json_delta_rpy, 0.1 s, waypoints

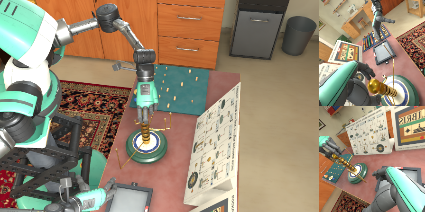R 296 -336 923, -9 88 -48, 96 -5 -27, 96, tips 15 -12 123, 21 106 124, 4 106 125, -13 107 122, -28 104 102. L 469 -99 970, 1 1 -100, 4 100 1, 46, tips 16 -15 124, 24 -76 126, 6 -76 125, -10 -41 61, -21 -40 55. Base. Camera 493 -869 1869, 3 67 -74, 100 -7 -2

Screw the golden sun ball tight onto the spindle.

{"right": {"position": {"x": 0.5, "y": -0.3, "z": -0.5}, "thumb": {"thumb_x": -0.1, "thumb_y": 0.1, "thumb_z": 0.0}, "index": {"index_x": 0.1, "index_y": 0.0, "index_z": 0.0}, "ring": {"ring_x": 0.0, "ring_y": -0.1, "ring_z": 0.0}}, "left": {"position": {"x": 1.0, "y": 0.2, "z": -0.1}, "rotation": {"roll": -1.1, "pitch": 0.1, "yaw": 24.0}, "grip": 0.46, "thumb": {"thumb_x": -0.4, "thumb_y": -1.7, "thumb_z": 0.6}, "index": {"index_x": 0.5, "index_y": -0.6, "index_z": 0.0}, "middle": {"middle_x": 0.0, "middle_y": -0.2, "middle_z": 0.0}, "ring": {"ring_x": 0.0, "ring_y": 1.0, "ring_z": 5.0}, "little": {"little_x": 1.0, "little_y": 1.0, "little_z": 3.0}}, "base": {"forward": 0.1, "left": 0.2, "turn_left": 0.0}}
